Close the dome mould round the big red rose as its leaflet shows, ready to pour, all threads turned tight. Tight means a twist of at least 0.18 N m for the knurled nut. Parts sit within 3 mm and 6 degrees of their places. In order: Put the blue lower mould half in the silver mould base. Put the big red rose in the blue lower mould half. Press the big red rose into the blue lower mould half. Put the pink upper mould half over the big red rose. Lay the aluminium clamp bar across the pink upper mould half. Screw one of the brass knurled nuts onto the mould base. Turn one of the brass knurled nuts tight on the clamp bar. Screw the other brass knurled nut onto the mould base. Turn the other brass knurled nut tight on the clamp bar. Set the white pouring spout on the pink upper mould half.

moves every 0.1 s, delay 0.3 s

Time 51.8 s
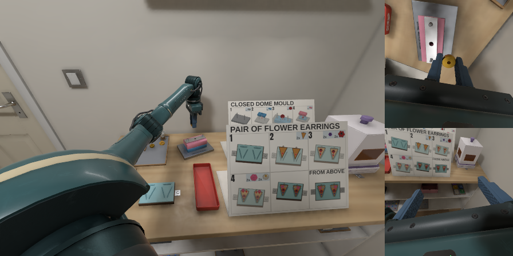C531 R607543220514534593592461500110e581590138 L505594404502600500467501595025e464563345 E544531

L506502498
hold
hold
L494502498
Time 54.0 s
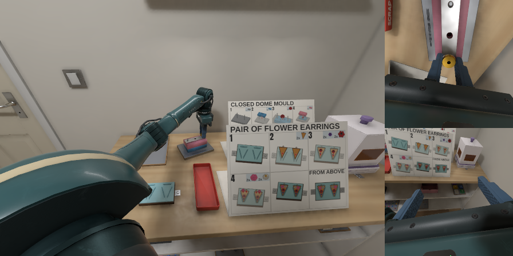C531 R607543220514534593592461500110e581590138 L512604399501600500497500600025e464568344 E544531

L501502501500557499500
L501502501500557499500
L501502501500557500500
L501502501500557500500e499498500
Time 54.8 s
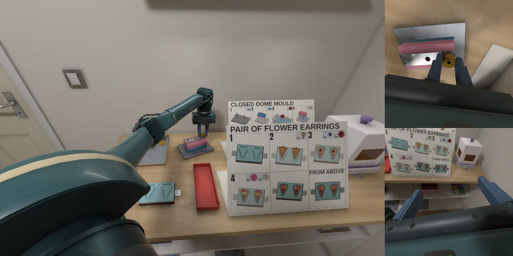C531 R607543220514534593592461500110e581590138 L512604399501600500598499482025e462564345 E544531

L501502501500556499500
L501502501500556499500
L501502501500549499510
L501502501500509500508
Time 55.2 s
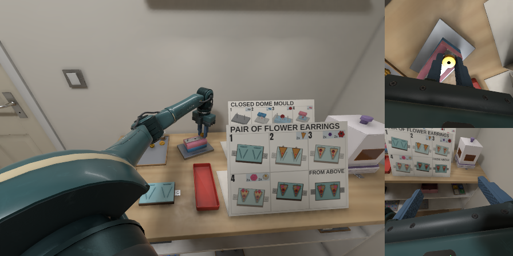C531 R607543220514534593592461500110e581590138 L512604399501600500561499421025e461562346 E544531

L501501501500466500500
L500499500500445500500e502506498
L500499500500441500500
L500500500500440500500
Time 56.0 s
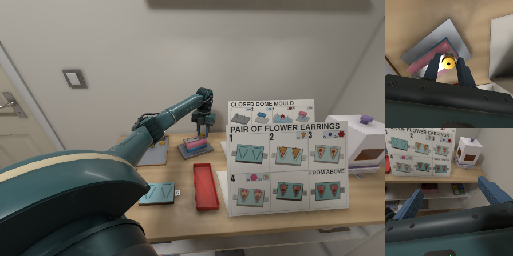C531 R607543220514534593592461500110e581590138 L512604400502600500598498483033e461564345 E544531

L500500500500441500500
L500500500500440500500
L500500500500440500500e506507499
L500500500500441501500
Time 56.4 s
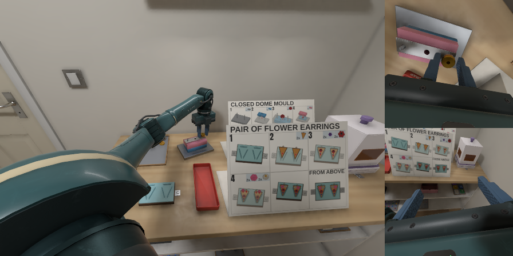C531 R607543220514534593592461500110e581590138 L512604399502600500576499565033e462565345 E544531

L500500500500441500500
L500499500500440500500
L500500500500449500485
L501500500500490500500
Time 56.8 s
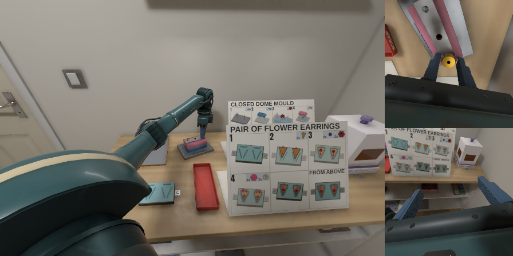C531 R607543220514534593592461500110e581590138 L512604400502600500496500600033e464568344 E544531

L500500500500534500500
L500500500500556500500
L500500500500560500500
L500500501500559500500
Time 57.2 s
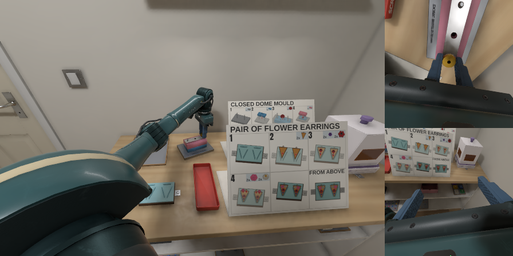C531 R607543220514534593592461500110e581590138 L512604399502600500478500598025e464568344 E544531

L500500501500559500490
L500500501500560500500
L500500501500560500500
L500500502500559500500e500498500
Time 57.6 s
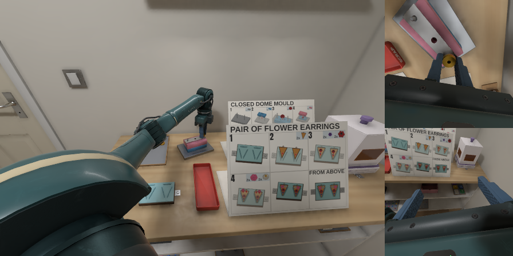C531 R607543220514534593592461500110e581590138 L512604399502600500563499578025e463566345 E544531

L500500502500559499500
L501500502501560499500
L501500502501560499500
L501499502501559499500
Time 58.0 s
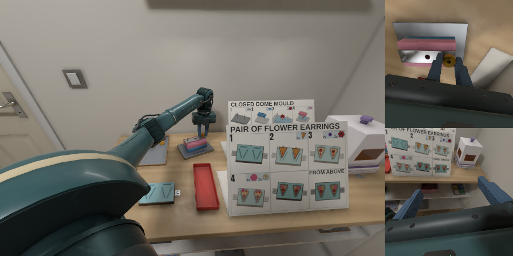C531 R607543220514534593592461500110e581590138 L512604399501600499600499500025e462564345 E544531

L501499502500559499500
L502499502500560499500
L502499502501551499510
L502499502501510499508
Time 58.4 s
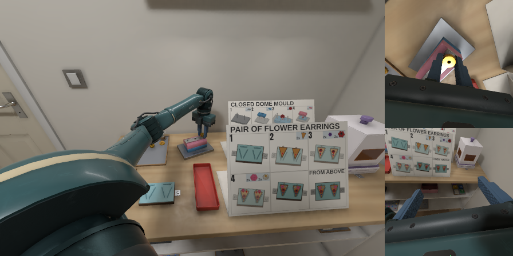C531 R607543220514534593592461500110e581590138 L512604399501600499563499422025e461562346 E544531

L502499501500466499500
L500501500500445500500
L499501500500440500500
L500500500500440500500
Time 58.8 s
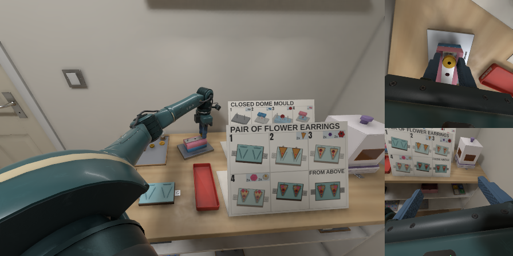C531 R607543220514534593592461500110e581590138 L512604399502600500548499412033e460561346 E544531

L501500499500441500500e504508498
L501500499500441500500
L500500500500440500500
L499500500500440500500
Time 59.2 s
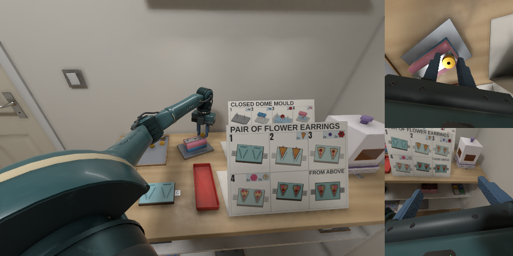C531 R607543220514534593592461500110e581590138 L512604400502600500598498482033e461564345 E544531

L500501500500441500500
L501500500500441500500
L500500500499441501500
L500500500499441500500
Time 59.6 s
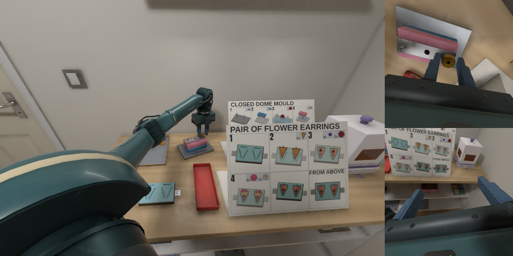C531 R607543220514534593592461500110e581590138 L512604399502600500575498566033e462566345 E544531

L500500500500440500500
L500500500500440501500
L500500500500449501486
L500501499500491500500
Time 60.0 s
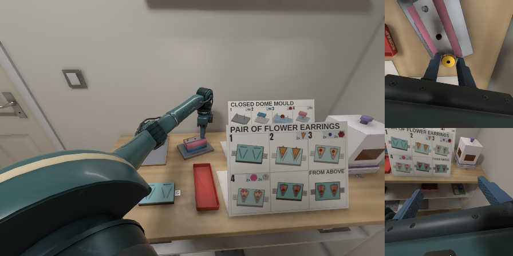C531 R607543220514534593592461500110e581590138 L512604400502600500496500600033e464567344 E544531

L500500500500535499500
L500500500500555500500e499498501
L500500500500559500500
L500500501500560500500
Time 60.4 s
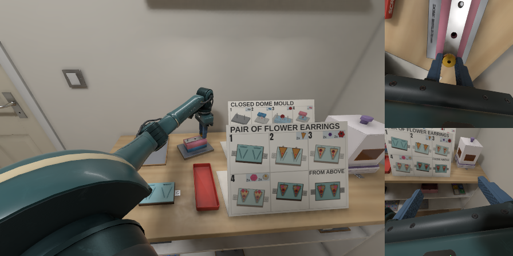C531 R607543220514534593592461500110e581590138 L512604399502600500479501598025e464568344 E544531

L499500501500560500490
L499500501500559500500
L500500502500559499500
L500500502501560499500
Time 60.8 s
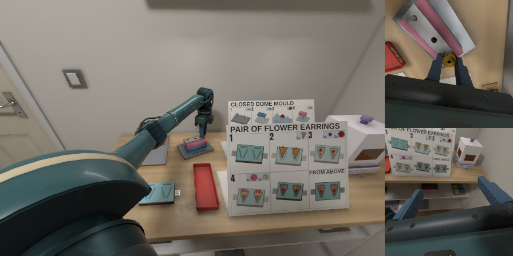C531 R607543220514534593592461500110e581590138 L512604399501600499563500578025e463566345 E544531

L500500502501560499500
L501500502501559500500
L501500501501559500500
L501500502500560500500
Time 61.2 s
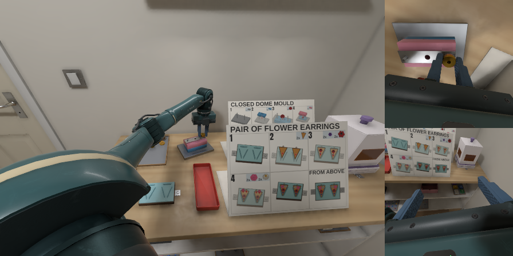C531 R607543220514534593592461500110e581590138 L512604399502600499600498499025e461564345 E544531

L501500501500560500500
L501500501500559499500
L501500501500555499500
L501500501500535499500
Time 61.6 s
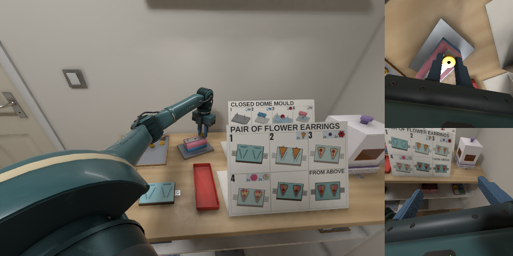C531 R607543220514534593592461500110e581590138 L512604399501600500562499422025e461562346 E544531

hold
hold
hold
L501500501500476499510e502505499
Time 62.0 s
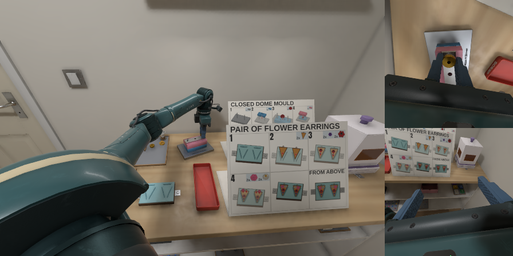C531 R607543220514534593592461500110e581590138 L512604399501600500514500401025e460561346 E544531

L501500501501451499508
L501500501500441500500
L500500500500441500500
L501500499500442500500
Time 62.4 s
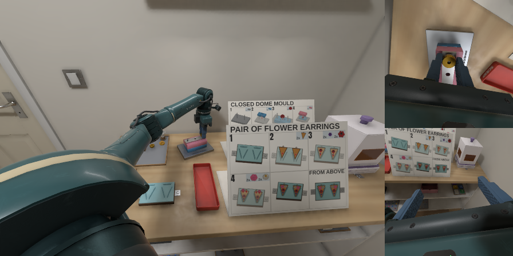C531 R607543220514534593592461500110e581590138 L512604399502600500547499412033e460562345 E544531

L500500500500442500500
L500500500500442500500
L500500500500442500500
L500500500500442500500
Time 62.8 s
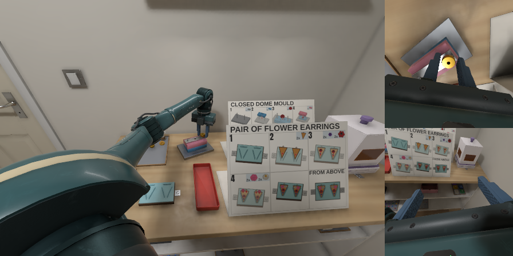C531 R607543220514534593592461500110e581590138 L512604399502600500598498480033e461563345 E544531

L500500500500442500500
L500500500500442500500
L500500500500442500500e506507499
L500500499499442500500
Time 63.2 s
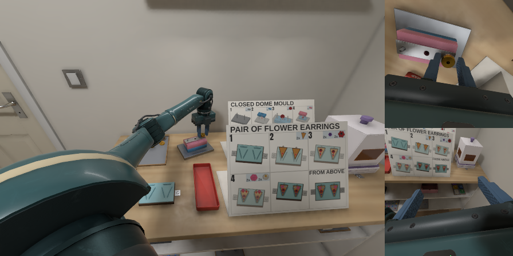C531 R607543220514534593592461500110e581590138 L512604399502600500578498562033e462565345 E544531

L500501499499442500500
L500500500500442501500
L500500500500450501486
L500500500500490500500
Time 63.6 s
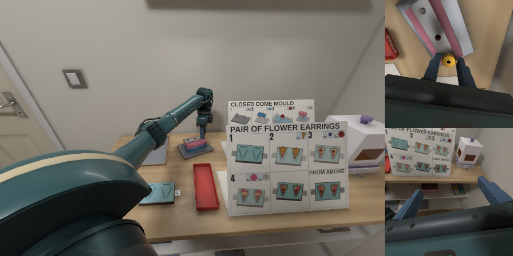C531 R607543220514534593592461500110e581590138 L512604399502600500502500600033e464568344 E544531

L500501500500533500500
L500500500500554500500
L500500500500558500500
L500500501500559500500
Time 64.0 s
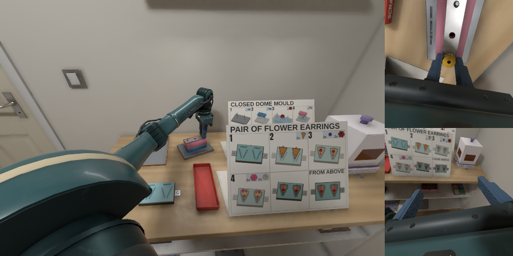C531 R607543220514534593592461500110e581590138 L512604399501600500485500599025e464568344 E544531

L500500501500559500490
L500500501500558499500
L500500501500558499500
L500500502500558500500
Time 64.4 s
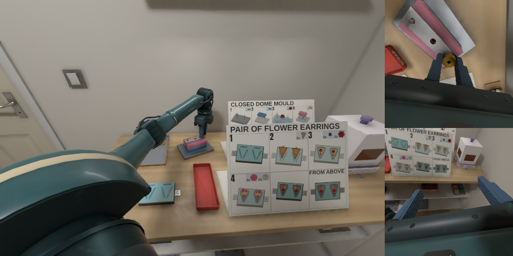C531 R607543220514534593592461500110e581590138 L512604399501600500567499574025e462565345 E544531

L500500502501558500500e499499500
L501500502501558499500
L501500501500558499500
L501500501500558500500
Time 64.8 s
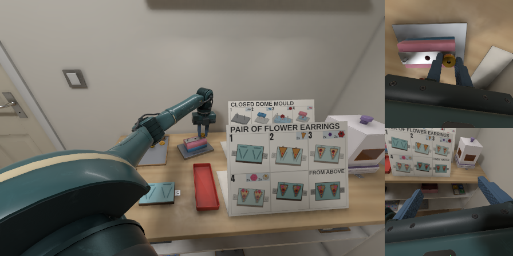C531 R607543220514534593592461500110e581590138 L512604399501600500600499497025e462564345 E544531

L501500501500558500500
L501500501500558499500
L501500501500551499510
L501500501501510500508
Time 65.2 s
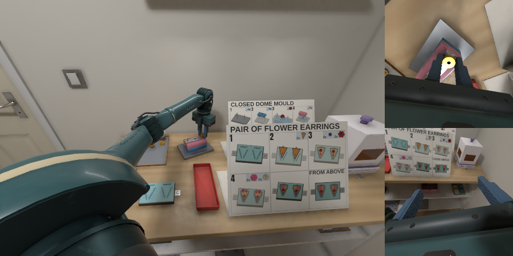C531 R607543220514534593592461500110e581590138 L512604399501600500562499421025e461562346 E544531

L500500500500466500500
L500500499500446499500
L500500500500442500500
L500500500500442500500
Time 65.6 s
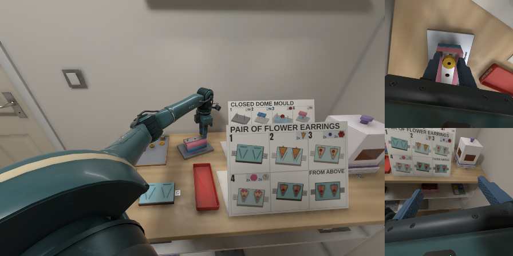C531 R607543220514534593592461500110e581590138 L512604399501600500547499412033e461561346 E544531

L500500500500442500500
L500500500500442500500e504508498
L500500500500441500500
L500501500500442500500
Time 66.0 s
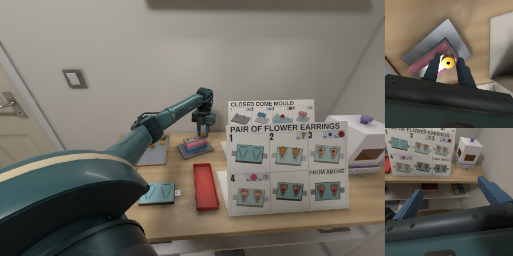C531 R607543220514534593592461500110e581590138 L512604400502600500600498490033e461563345 E544531

L500500500500442500500
L500500499499442500500
L500500500499442501500
L500500500500442501500
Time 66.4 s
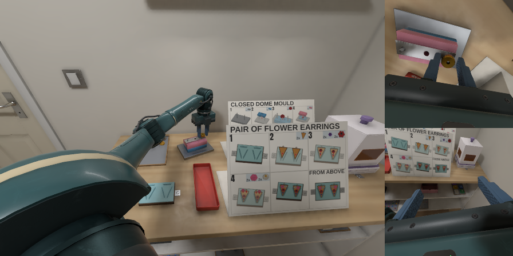C531 R607543220514534593592461500110e581590138 L512604399502600500578498562033e462566345 E544531

L500500500500442500500
L500500500500442500500
L500500500500450500485
L500501499500490500500
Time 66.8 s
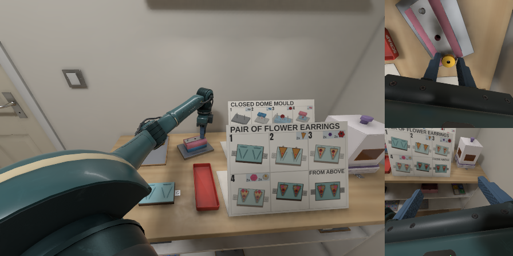C531 R607543220514534593592461500110e581590138 L512604400502600500491500600033e464567344 E544531

L500500500500534500500
L500500500500554500500
L500500500500558500500
L500500501500559500500
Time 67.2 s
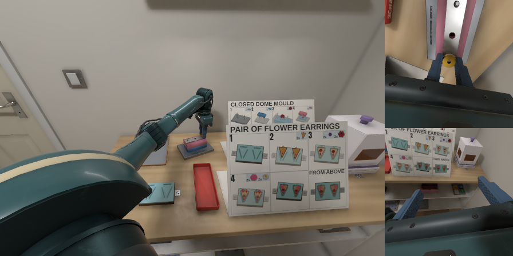C531 R607543220514534593592461500110e581590138 L512604399502600500486500599025e464568344 E544531

L500500501500559500490
L500500501500558500500e499497501
L500500501500558500500
L500500501500558500500
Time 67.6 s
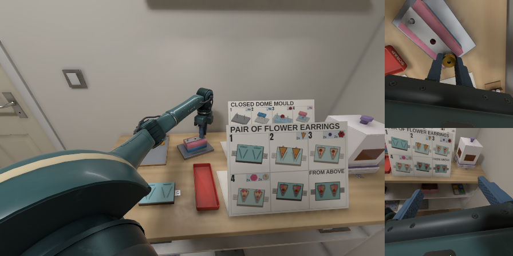C531 R607543220514534593592461500110e581590138 L512604399501600500567499574025e462565345 E544531

L501500502500558499500
L501500502500558499500
L501500502501558499500
L501500502501558499500
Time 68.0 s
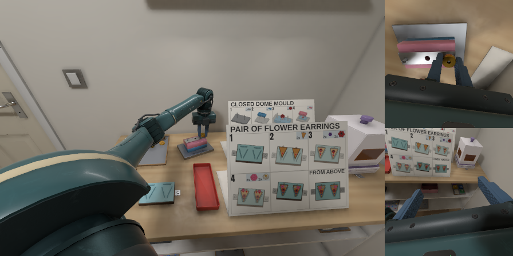C531 R607543220514534593592461500110e581590138 L512604399501600499600499497025e461563345 E544531

L501500502500558499500
L501500502500558499500
L501500502500550499510
L502500501501510499508
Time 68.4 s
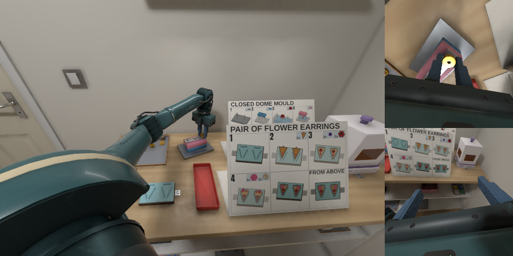C531 R607543220514534593592461500110e581590138 L512604399501600500562499421025e461562346 E544531

L501500501500466500500
L500500500500446500500e503505499
L500500500500442500500
L500500500500442500500
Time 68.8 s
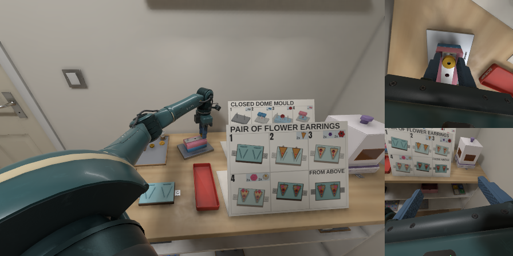C531 R607543220514534593592461500110e581590138 L512604399501600500548499412033e460561346 E544531

L500500500500442500500
L500500499500442500500
L500500499500442500500
L501500500500442500500
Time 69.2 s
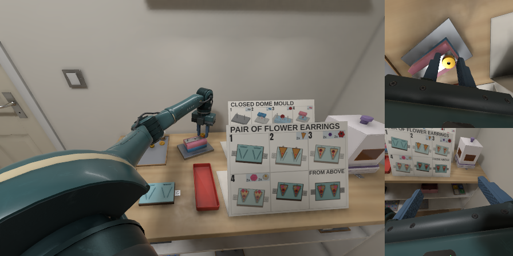C531 R607543220514534593592461500110e581590138 L512604400502600500598498480033e461563345 E544531

L500500500500442501500e505507498
L500500500500441501500
L500500500500442500500
L500500500500442500500
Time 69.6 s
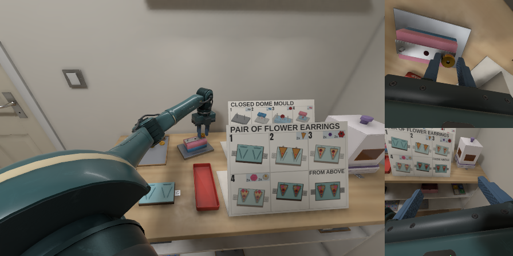C531 R607543220514534593592461500110e581590138 L512604399501600500578499562033e462565345 E544531

L500501500500442500500
L500500500500442500500
L500500500500446500500
L500500500500466500500
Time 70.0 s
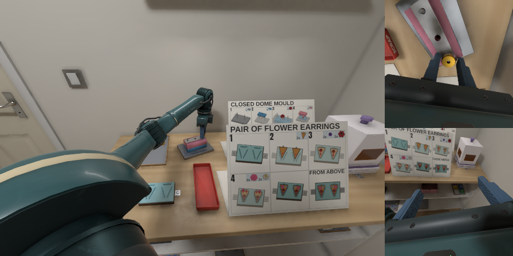C531 R607543220514534593592461500110e581590138 L512604399502600500502500600033e464567344 E544531

L500500500500488500500
hold
hold
L500500500500524500486
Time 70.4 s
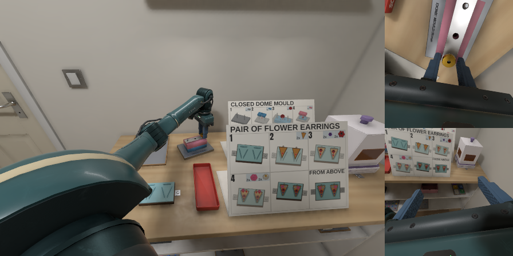C531 R607543220514534593592461500110e581590138 L512604400502600500452501588033e464568344 E544531

L500500500500548500500
L500500500500558500500
L500500500500558500500
L500500501500558500500
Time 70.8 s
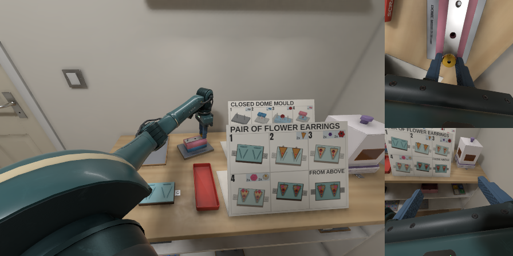C531 R607543220514534593592461500110e581590138 L512604399502600500485500599025e464567344 E544531

L500500501500559500500e499498500
L500500501500559500490
L500500502501558500500
L500500502501558500500
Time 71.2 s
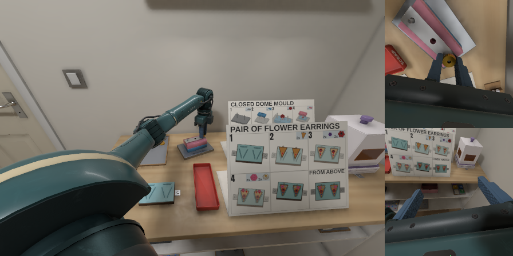C531 R607543220514534593592461500110e581590138 L512604399502600500567499574025e462566345 E544531

L500500502501558500500
L501500502501558499500
L501500502500558499500
L501500502500559499500
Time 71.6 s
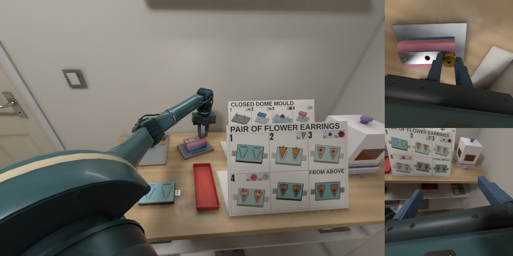C531 R607543220514534593592461500110e581590138 L512604399501600500600499496025e461564345 E544531

L502500502501559499500
L502500502501558499500
L502500502500550499510
L502500502500510499509
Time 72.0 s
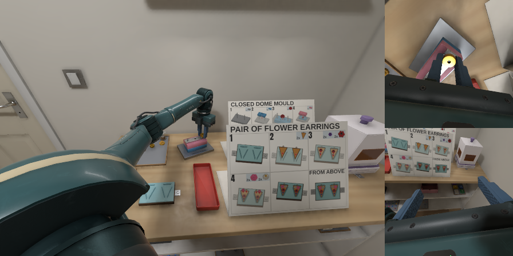C531 R607543220514534593592461500110e581590138 L512604399501600500561499421025e460562346 E544531

L502500501501466499500
L500500500500444500500
L500500500500440500500e503507498
L501500500500441500500
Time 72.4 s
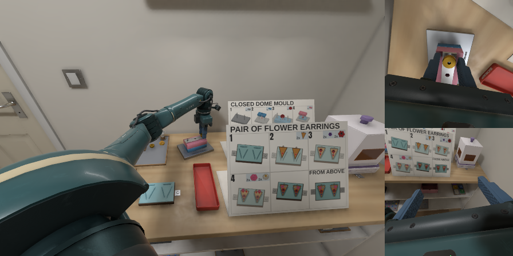C531 R607543220514534593592461500110e581590138 L512604399502600500547499412034e460561346 E544531

L500501500500441500500
L500500500500440500500
L500500499500440500500
L500500499500441500500
